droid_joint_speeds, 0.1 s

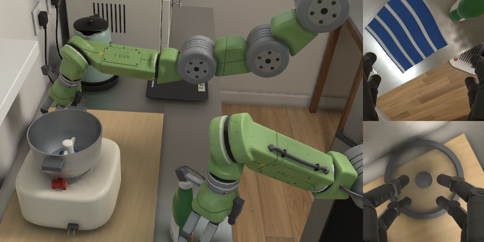R joints 42 35 28 30 147 85 -92, 554 -665 94, 18 -35 -92, -89 -45 0, 38, tips 19 -27 147, 18 27 147, -18 27 147, -18 -27 147. L joints -26 3 64 53 116 152 162, 519 -15 198, 8 -4 -100, -94 -34 -7, 126, tips 18 74 147, 18 -74 147, -18 -74 147, -18 74 147. Torso joints 822. Base. Camera 921 388 925, -49 -62 -62, -81 58 6

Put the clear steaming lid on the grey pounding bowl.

[0.00, 0.16, -0.22, -0.10, 0.07, -0.20, 0.10, 0.70, 0.000, 0.000, 0.000, 0.000, 0.000, 0.000, 0.000, 0.000, 0.000, 0.000, 0.000, 0.000, 0.00, 0.00, 0.00, 0.00, 0.00, 0.00, 0.00, 0.00, 0.000, 0.000, 0.000, 0.000, 0.000, 0.000, 0.000, 0.000, 0.000, 0.000, 0.000, 0.000, 0.000, 0.000, 0.000, 0.00]
